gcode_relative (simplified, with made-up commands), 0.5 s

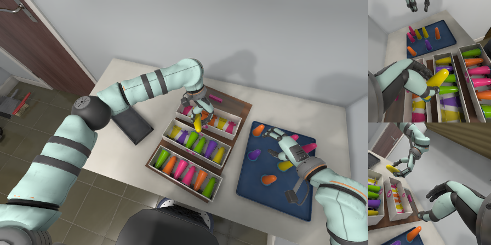R 465 -206 245, 34 34 -88, 72 50 47, 38, tips 13 14 105, 18 65 105, 3 65 106. L 501 30 190, -40 24 -88, -23 90 36, 24, tips 12 -21 104, 18 -56 105, 3 -58 105. Base. Camera 237 -29 760, 39 17 -91, 31 -95 -5

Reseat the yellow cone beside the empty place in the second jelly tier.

T1 G91 G1 X-0.2 Y36.7 Z27.9 A5.2 B-9.9 C8.6 S38.5
T2 G91 G1 X4.1 Y-48.1 Z30.3 A-5.8 B8.6 C16.5 S9.0
